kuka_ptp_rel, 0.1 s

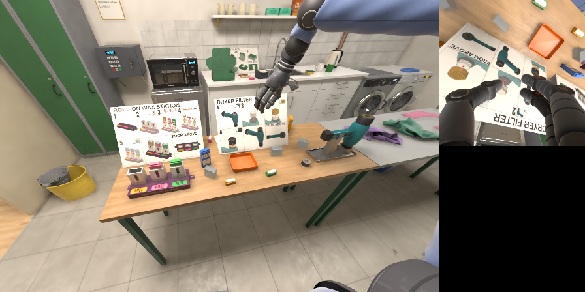R joints 135 52 -121 107 -71 24 26, 769 -332 260, 21 18 -96, -49 87 6, 35, tips 0 -30 176, 15 28 178, -15 28 178. Torso joints 553. Base. Head -8 39. Camera 140 -19 559, 77 -11 -63, -15 -99 0

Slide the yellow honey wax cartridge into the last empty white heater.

PTP_REL {A1 0.30, A2 0.36, A3 -0.66, A4 -2.35, A5 -1.29, A6 -0.34, A7 0.78}
GRIP(35.6)
